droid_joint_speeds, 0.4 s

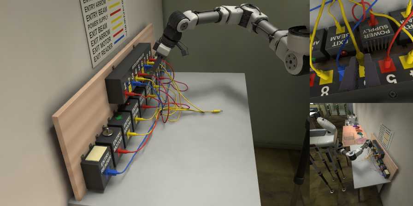R joints 63 105 -80 109 85 -74 50, 808 -50 213, 50 0 -86, 0 100 0, 11. Torso joints 640. Base. Camera 516 1052 643, 24 -85 -47, -97 -23 -8

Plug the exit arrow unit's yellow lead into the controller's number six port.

[-0.06, -0.02, -0.03, -0.08, -0.03, 0.01, -0.04, 1.00, 0.000, 0.000, 0.000, 0.000]
